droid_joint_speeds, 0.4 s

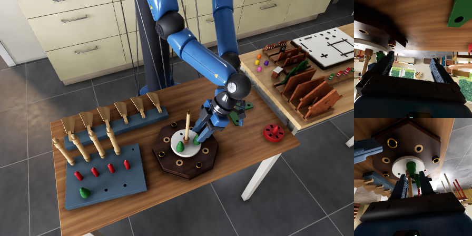R joints 9 20 69 -27 -99 110, 494 -381 836, -24 -42 -88, 86 -50 1, 34. L joints -44 27 42 16 -19 -18, 528 -252 805, 48 -60 -64, 77 63 -1, 94. Torso joints 743. Base. Camera 742 -764 1512, -41 45 -79, 74 67 -1

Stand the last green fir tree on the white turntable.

[0.15, 0.30, -0.22, -0.16, -0.09, -0.12, 0.55, 0.00, -0.01, 0.01, -0.01, 0.00, 0.01, 0.00, 0.000, 0.000, 0.000, 0.000]
